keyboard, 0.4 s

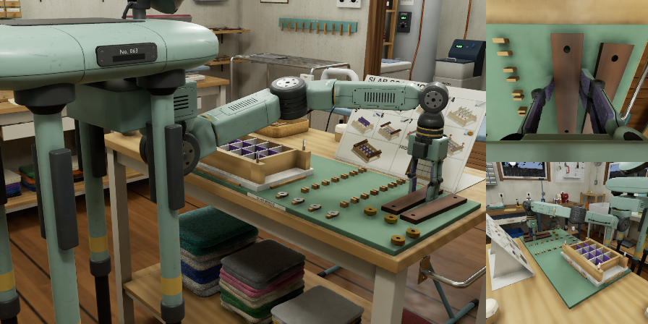R 473 479 1270, 0 100 1, 67 0 -74, 43. Base. Camera 1354, 0 31 95, 100 -1 0

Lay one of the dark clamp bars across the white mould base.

> a27 r48 w18 x10
